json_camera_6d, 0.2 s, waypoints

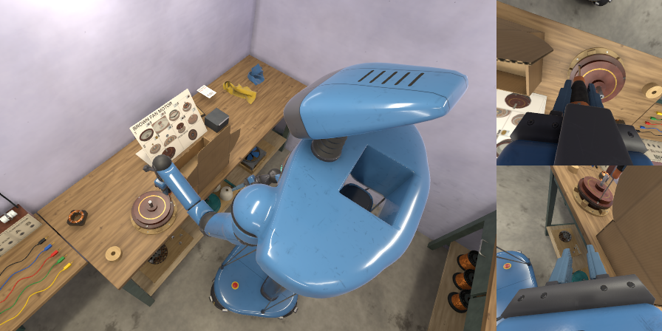R -62 141 1414, -87 40 27, -44 -89 -10, 30. L -381 113 1298, -13 54 83, -50 69 -53, 30. Base. Camera 1380, 11 -55 -83
{"right": {"position": [-0.062, 0.141, 1.414], "rotation": [-0.204, 0.206, -0.957, -0.441, -0.892, -0.098], "gripper": 0.030}, "left": {"position": [-0.381, 0.113, 1.298], "rotation": [0.858, 0.482, -0.178, -0.497, 0.690, -0.526], "gripper": 0.030}, "base": [0.000, 0.000, 0.000]}

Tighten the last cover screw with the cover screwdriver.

{"right": {"position": [-0.063, 0.140, 1.414], "rotation": [-0.205, 0.206, -0.957, -0.442, -0.892, -0.098], "gripper": 0.030}, "left": {"position": [-0.381, 0.115, 1.301], "rotation": [0.854, 0.487, -0.182, -0.503, 0.688, -0.523], "gripper": 0.000}, "base": [0.000, 0.000, 0.000]}
